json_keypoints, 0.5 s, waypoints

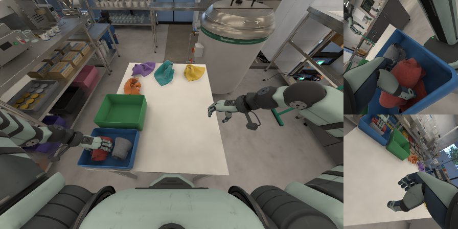R 400 -204 973, 0 1 -100, 53 85 1, 50, tips 12 8 104, 18 71 105, 3 71 105, -11 71 102. L 299 358 826, -1 0 -100, -4 100 0, 69, tips 13 1 105, 18 -80 105, 4 -80 105, -10 -80 102. Base. Head 0 56. Camera 124 0 1411, 56 0 -83, 0 -100 0
{"right": {"points": [400.9, -205.6, 1093.3, 382.1, -234.1, 973.1, 418.9, -174.7, 973.5], "thumb": [12.3, 8.3, 104.2], "index": [17.6, 70.7, 105.2], "middle": [3.3, 70.8, 105.1], "ring": [-10.6, 70.6, 102.0]}, "left": {"points": [300.3, 358.1, 946.4, 297.5, 402.2, 826.4, 301.4, 313.8, 826.4], "thumb": [12.8, 1.4, 104.7], "index": [17.9, -79.6, 105.2], "middle": [3.5, -80.0, 104.8], "ring": [-10.4, -79.8, 102.3]}, "base": [0.0, 0.0, 0.000], "head": [0.000, 0.978]}

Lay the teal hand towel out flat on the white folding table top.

{"right": {"points": [401.0, -205.8, 1093.2, 382.1, -234.4, 973.0, 419.0, -174.7, 973.5], "thumb": [12.4, 8.3, 104.2], "index": [17.5, 70.8, 105.2], "middle": [3.3, 71.0, 105.1], "ring": [-10.6, 70.8, 102.0]}, "left": {"points": [300.2, 357.7, 968.7, 297.4, 401.7, 848.7, 301.3, 313.6, 848.7], "thumb": [12.5, 1.9, 104.5], "index": [18.0, -79.8, 105.2], "middle": [3.6, -79.9, 104.7], "ring": [-10.4, -79.9, 102.0]}, "base": [-0.2, 0.0, 0.000]}
